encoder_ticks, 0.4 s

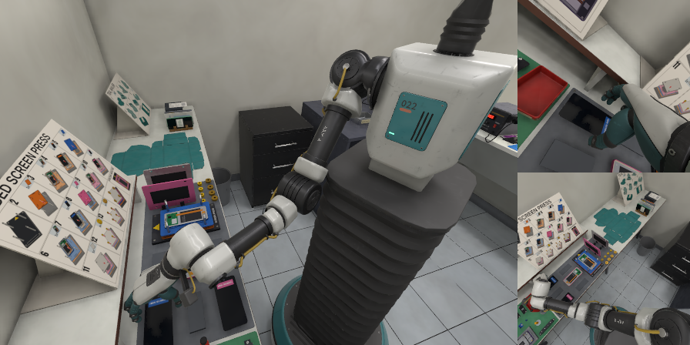R joints 30 -3 62 -22 -58 32, 612 -249 70, 2 -1 -100, 90 -43 2, 77, tips 15 1 124, 24 93 125, 6 93 125, -10 40 66, -22 39 59. Torso joints 445. Base. Camera 637 113 702, -56 -57 -60, -72 69 3
2390,2015,2751,1801,1387,2411,77,15,1,124,24,93,125,6,93,125,-10,40,66,-22,39,59,445,0,0,2048

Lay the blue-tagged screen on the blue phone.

2423,2024,2600,1778,1498,2463,77,15,0,124,24,93,125,6,93,125,-10,40,66,-21,39,59,445,0,0,2048
